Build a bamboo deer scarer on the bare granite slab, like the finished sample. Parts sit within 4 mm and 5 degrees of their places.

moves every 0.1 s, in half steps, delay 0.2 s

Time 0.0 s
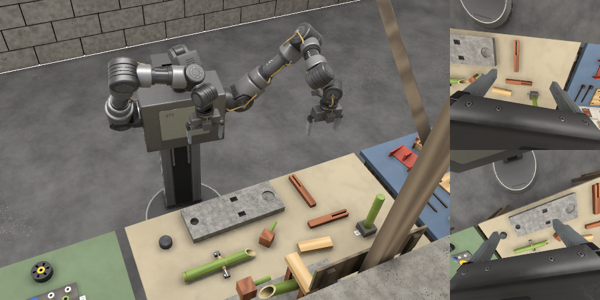C546 R493796546500600500597500526110e426720545 L611802565500600500597500526110e592732626

hold
R500498500 L500498500
R500492500e500492500 L500490500e500492500
R500482500e500482500 L500480500e500482500
R498470500e500470498 L498470500e500470500
R498462500e500462498 L498464500e500462500
R498454500e500454500 L500454500e500454500
R500446500e499450504 L500446500e498450498
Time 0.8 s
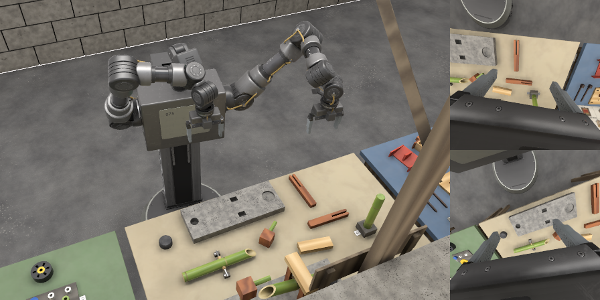C546 R493792546500600500597500526110e425715545 L611798565500600500597500526110e592727626

R500442500e499448508 L500440500e494446499
R500444500e499450506 L498444500e494448499
R500450500e500452502 L498448500e498452500
R500452500e500454500 L498454500e500454500
R500456500e500454498 L500456500e502454500
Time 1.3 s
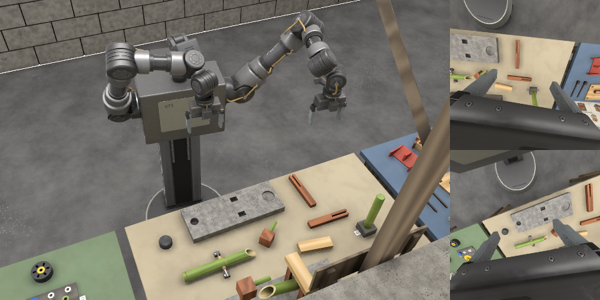C546 R493780546500600500597500526110e425705546 L611786565500600500597500526110e591717626

R500456500e500454498 L500456500e500454500
R498456500e500454498 L500454500e502454500
R498452500e500452500 L500452500e500452500
R498450500e500452500 L500450500e500452500
R500450500e500452500 L500452500e500452500
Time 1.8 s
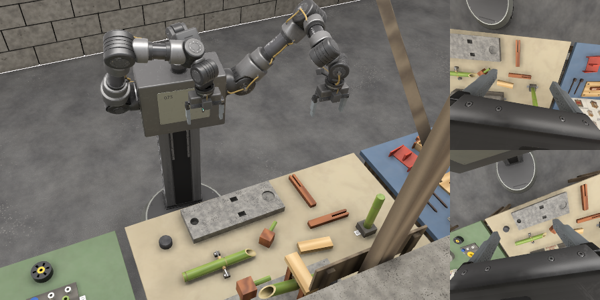C546 R493769546500600500597500526110e425694546 L611775565500600500597500526110e591706626

R500454500e500454500 L498454500e502454502
R500454500e500454500 L498454500e500454500
R500454500e500454500 L500454500e500454500
R500454500e500454500 L500454500e500454500
R500454500e500454500 L500454500e500454500
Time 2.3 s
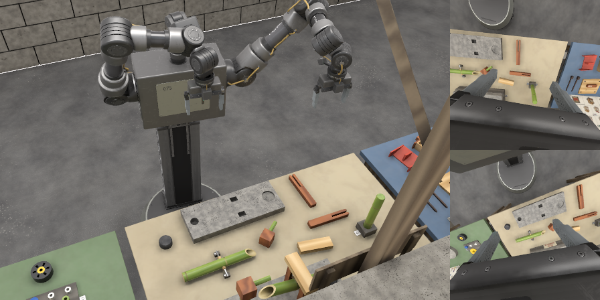C546 R493758546500600500597500526110e425683546 L611764565500600500597500526110e591695626

R500456500e500454500 L500454500e500454500
R500454500e500454500 L500454500e500454500
R498454500e500454500 L498454500e500454500
R498454500e500454500 L498454500e500454500
R498456500e500454498 L498454500e500454502
